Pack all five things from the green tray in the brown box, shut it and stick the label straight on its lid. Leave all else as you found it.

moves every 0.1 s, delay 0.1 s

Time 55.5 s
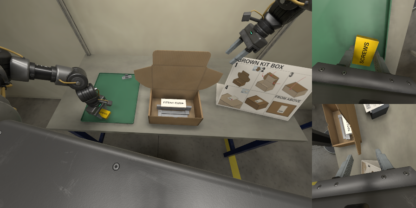C559 R587597370458591502505500600061e608525303 L421674337500600500463500407049e377564323 E514559

hold
hold
hold
L500487500e498490500
L500471500e494480498
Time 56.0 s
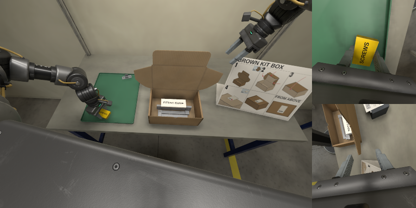C559 R587597370458591502505500600061e608525303 L421674337500600500463500407049e377564323 E514559

L501454500
L504446499
L516448500500499500500
L530458502500498501500
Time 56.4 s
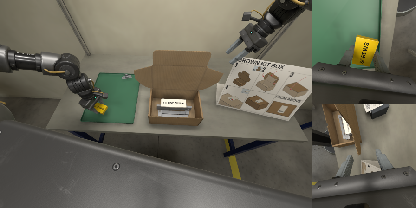C559 R587597370458591502505500600061e608525303 L423654337500600501464501407049e374554320 E514559

L544473504500497501500
L554487505500496500500e545490535
L559495505500495500500e554494537
L559498504500495500500e556497533
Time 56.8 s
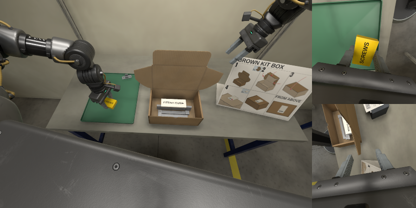C559 R587597370458591502505500600061e608525303 L442644338500600501468501405049e386548330 E514559

L557499503500496499500
L557499503501496499500
L558498504501495499500
L558499504501495500500
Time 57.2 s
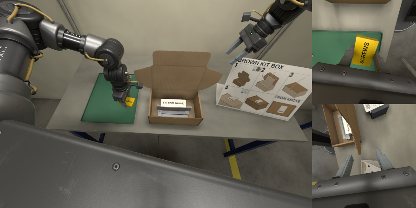C559 R587597370458591502505500600061e608525303 L467644340500600502475502403049e409548342 E514559

L558498504501496500500e558499511
L557498504501496500500e556500507
L557498504501496499500e554500503
L558499503501496499500
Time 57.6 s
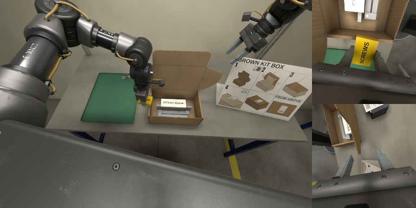C559 R587597370458591502505500600061e608525303 L488644341500600502481502402049e434548347 E514559

L557499504501496499500
L557499504501495500500
L557498504501495500500
L557499503501496500500e556498486
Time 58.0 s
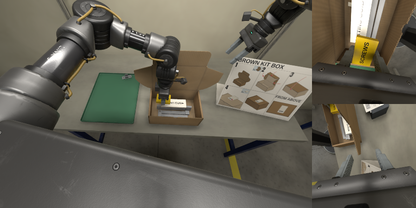C559 R587597370458591502505500600061e608525303 L516643343500600503488503401049e458549346 E514559

L558498504501496499500e556492482
L553498504501496499500e552494479
L534499502501497499500
L513499501
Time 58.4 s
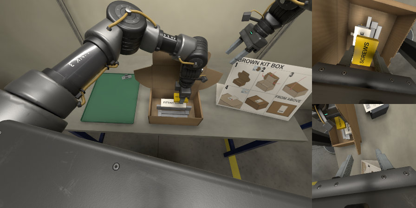C559 R587597370458591502505500600061e608525303 L538643345500600504494504400049e481548338 E514559

hold
hold
hold
hold
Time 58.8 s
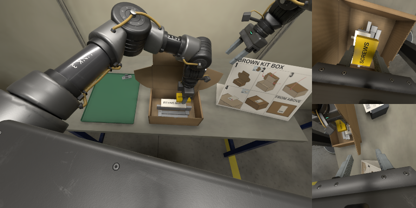C559 R587597370458591502505500600061e608525303 L540643345500600504495504400049e484548336 E514559

L501514506
L500529512
L499536510
L500534504
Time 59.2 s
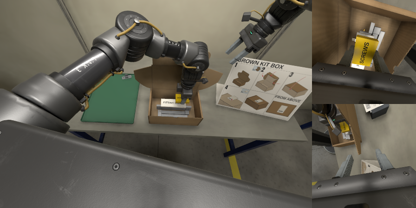C559 R587597370458591502505500600061e608525303 L539649348500600504495504400049e485553336 E514559

L500527500
L500517500501500500513
L500507500
hold
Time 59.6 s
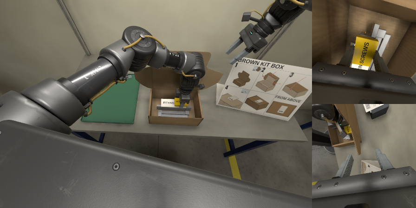C559 R587597370458591502505500600061e608525303 L540660349500600505495505400050e487561334 E514559

hold
hold
hold
hold
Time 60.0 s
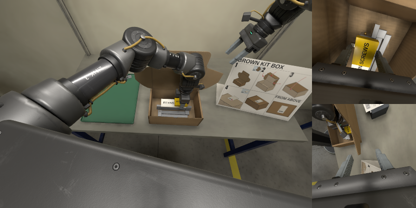C559 R587597370458591502505500600061e608525303 L540661348500600505495505400062e487562334 E514559

hold
hold
L499477498
L496455497500500500494e488466509
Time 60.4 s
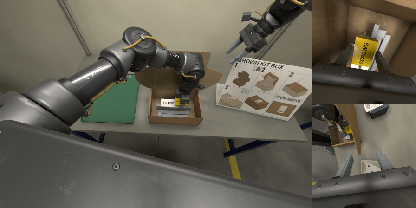C559 R587597370458591502505500600061e608525303 L539660348500600505495505400062e487562334 E514559

L482452496e476460514
L465464495499499500500
L451481495499498500500
L444493496499498500500
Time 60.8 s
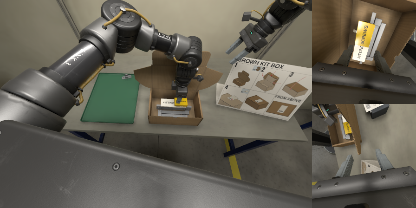C559 R587597370458591502505500600061e608525303 L530642347501600505495505400056e477548340 E514559

L441500496499498500500
L442500496499498500500e445496511
L442500495499498501500e448495507
L442499495499498501500e447495504
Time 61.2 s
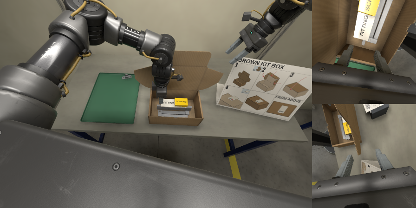C559 R587597370458591502505500600061e608525303 L506642345501600505498505400056e454546346 E514559

L442500497499497500500e443496501
L442500500499497500500
L441500505499497500500
L444500511499496501500
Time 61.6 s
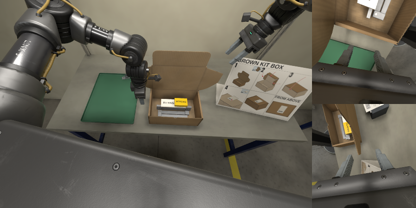C559 R587597370458591502505500600061e608525303 L484642344501600504502504400056e430545347 E514559

L447500520499495501500
L452500529499494500500
L459500537499493500500e469498489
L466500544499493500500e483497493
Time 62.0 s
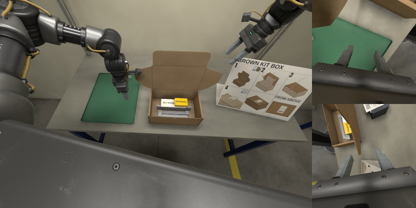C559 R587597370458591502505500600061e608525303 L462642353500600502509502400056e409545342 E514559

L473499549500493500500e496498498
L477500552500493501500
L479505552499493501500
L481514549499493500500
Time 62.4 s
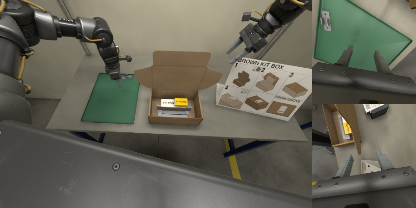C559 R587597370458591502505500600061e608525303 L448642375500600501520501402056e405544341 E514559

L486529538500495500500
L491541524501497500500
L496531511
L499511503
